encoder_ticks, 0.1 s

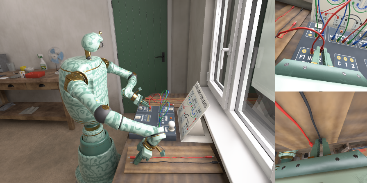R joints 74 40 -89 47 132 -127 -135, 456 -426 25, -56 -8 -82, 15 -99 -1, 11. L joints 63 34 -98 124 30 -110 -48, 469 109 93, 83 0 -56, 0 -100 0, 11. Torso joints 315. Base. Camera 623 -1115 717, -17 91 -37, 98 16 -7
2894,2501,1030,2587,3545,604,509,11,2767,2440,934,3461,2391,798,1500,11,315,0,0,2048

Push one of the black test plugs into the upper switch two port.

2894,2501,1030,2587,3545,604,509,0,2766,2440,932,3457,2387,802,1499,0,315,0,0,2048
